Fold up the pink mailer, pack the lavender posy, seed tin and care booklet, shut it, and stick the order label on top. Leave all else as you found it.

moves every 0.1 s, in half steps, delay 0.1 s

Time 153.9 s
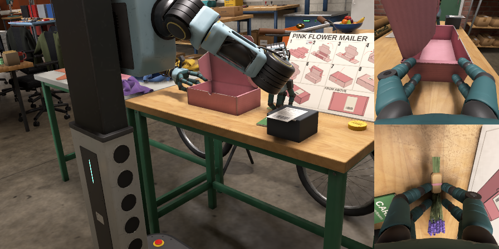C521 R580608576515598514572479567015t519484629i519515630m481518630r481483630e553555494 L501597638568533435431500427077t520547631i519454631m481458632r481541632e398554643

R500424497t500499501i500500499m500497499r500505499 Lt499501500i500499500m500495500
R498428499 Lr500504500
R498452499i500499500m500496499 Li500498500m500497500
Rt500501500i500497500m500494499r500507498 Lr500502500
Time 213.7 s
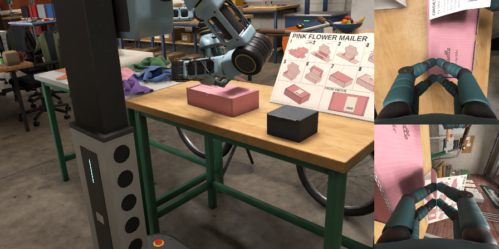C521 R528578594575527560521404517000t518495630i519506631m481505631r481494630e536545509 L523576630516597480423500437000t519505631i519492630m481493630r481507630e440517647

R462550522493498510500 L574522408525500520500
R481538499 L569538409528500520500
R490526493 L559554419526500518500
R493514495 L538560446521500512500
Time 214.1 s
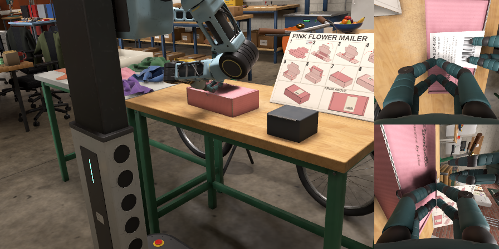C521 R522586599573534559526406522000t518495630i519506631m481505631r481494630e532548513 L534581616505600493422499437000t519505631i519492630m481493630r481507630e459517635

L518558471
L504550491
L498542496
L497528500
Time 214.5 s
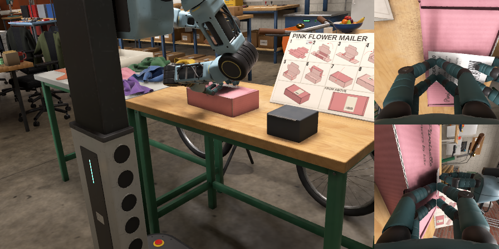C521 R521587599573534559526406522000t518495630i519506631m481505631r481494630e531548513 L538590611500600500423500437000t519505631i519492630m481493630r481507630e464519628

L497516498500500500500
Lt500495498i500509497m500507497r500492497
Lt500492496i500513494m500512495r500488495
hold
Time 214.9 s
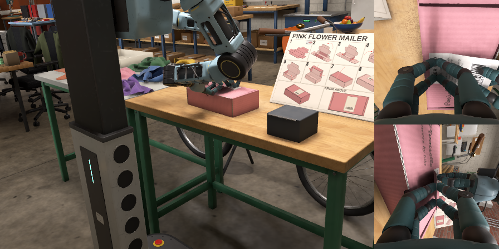C521 R521587599573534559526406522000t518494631i519506631m481505631r481494630e531548513 L538591611501600500422501437000t519505630i519493630m481494630r481506630e465519627

Lt500492497i500513495
L496514499
Lt500492497
R500498497t500504498i500492496m500491496r500508496
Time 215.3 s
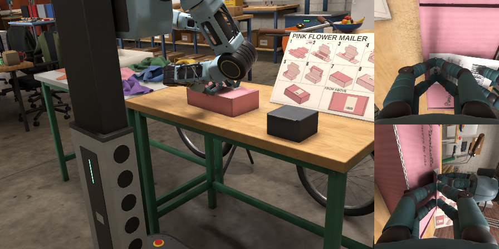C521 R521587599573534559526406522000t518494631i519506631m481505631r481494630e531548513 L538591612501600500423501437000t519504630i519493630m481495630r481506630e465519627

R500494497t499500500i500499500m500500499r500501500 Lt500491497i500514495
R500492497t500498500i500502500m500502500r500498500
R500488497t500496500i500504500m500504500r500496500
R500488497t500491500i500509500m500510500r500491500
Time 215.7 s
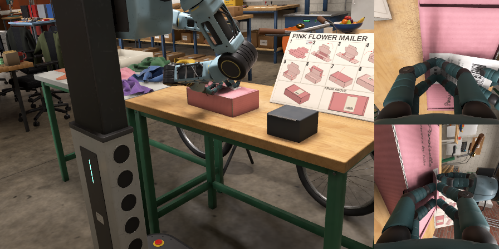C521 R521586599573534559526406522000t518491631i519507631m481507631r481491631e532548513 L538591612501600500423501437000t519504631i519494630m481495630r481506630e464519628

Rt500491500r500490500
Rt500492499m500507500r500491499
Ri500503500r500494499
Rr500496499
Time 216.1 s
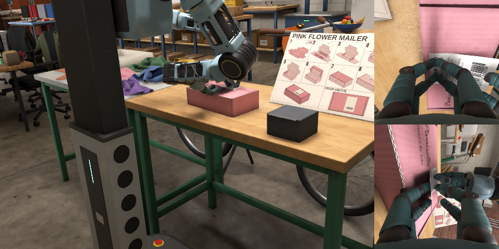C521 R521585599573534559526406522018t518481631i519515631m481516631r481480631e532548513 L538591611501600500423501437000t519504631i519494630m481495630r481506630e464519628

Ri500498499m500498499r500499499
R498500499t500505499i500491497m500491497r500509498
Rt500510498i500486495m500486495r500516496
Rt500511497i500485494m500485494r500518495
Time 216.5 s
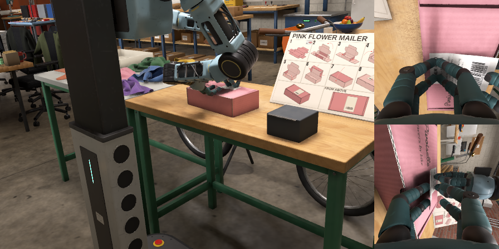C521 R521585599573534559526406522009t518484630i519509629m481509629r481483630e532548513 L538591611501600499423501437000t519504631i519494630m481495630r481506630e464519628

hold
Ri500496499m500496499r500508498
Rt500502500i500501501m500500501r500503499
Rt500500501i500503502m500502502r500500501
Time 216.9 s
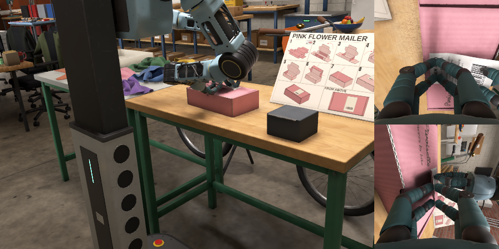C521 R521585599573534559526406522000t518488629i519503627m481504627r481489629e532548513 L538591611501600499423500437000t519504631i519494630m481495630r481506630e464519628

Rt500499501i500504502m500503502r500498501
Ri500503502m500503502r500499500
Rm500503502r500499500
Ri500502501
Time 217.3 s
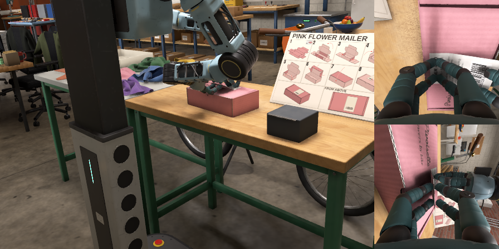C521 R521585598573534559526406522003t518487630i519506629m481506629r481487630e532548513 L538591611501600500423501437000t519504631i519494630m481495630r481506630e464519628

Ri500502501m500502501
Rr500499500
Ri500502501m500502500
hold
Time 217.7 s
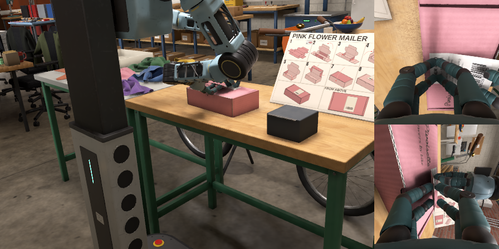C521 R521585598573534559526406522005t518487630i519508630m481508630r481486630e532548513 L538591611501600500423501437000t519504631i519494630m481495630r481506630e464519628

hold
hold
hold
R502500501
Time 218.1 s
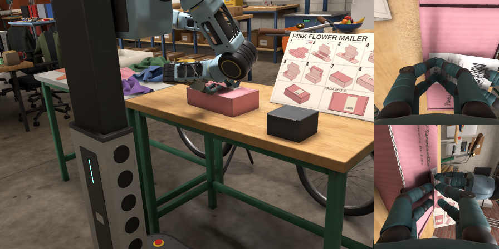C521 R521585598573534559526406522006t518486630i519509630m481509630r481486630e532548513 L538591611501600500423501437000t519504631i519494630m481495630r481506630e464519628

Rt500500501m500501501
hold
hold
Rt500499500
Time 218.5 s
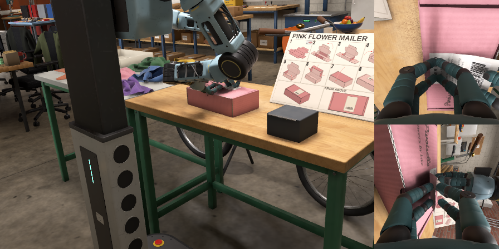C521 R521585599573534559526406522005t518487631i519509630m481510631r481485630e532548513 L538591611501600500423501437000t519504631i519494630m481495630r481506630e464519628

hold
hold
hold
hold
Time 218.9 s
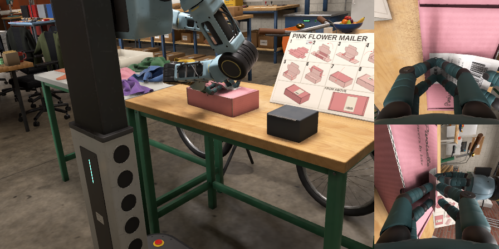C521 R521585599573534559526406522006t518486631i519509630m481510631r481485630e532548513 L538591611501600500423501437000t519504631i519494630m481495630r481506630e464519628

hold
hold
hold
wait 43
R498500499
